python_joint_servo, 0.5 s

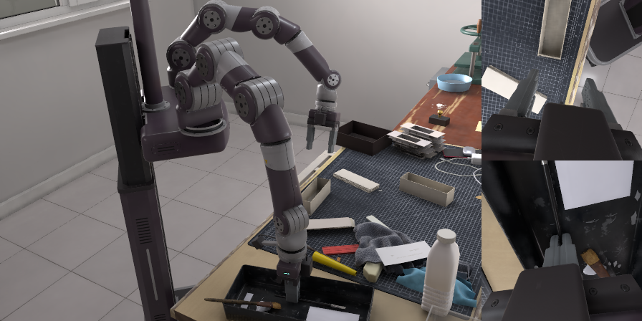R joints 68 52 46 67 1 15 -37, 205 -539 14, 0 1 -100, -52 -86 -1, 4. L joints -19 44 43 54 25 50 -131, 453 -23 140, -23 -26 -94, -74 67 0, 65. Torso joints 781. Camera -41 -1444 858, 14 88 -45, 98 -19 -7
right.servo_j([1.182, 0.907, 0.809, 1.169, 0.016, 0.266, -0.653])
right.gripper.move(0.004)
left.servo_j([-0.332, 0.768, 0.744, 0.949, 0.432, 0.865, -2.283])
left.gripper.move(0.065)
torso.move(0.781)

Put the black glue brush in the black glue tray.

right.servo_j([1.181, 0.904, 0.809, 1.171, 0.014, 0.268, -0.650])
right.gripper.move(0.017)
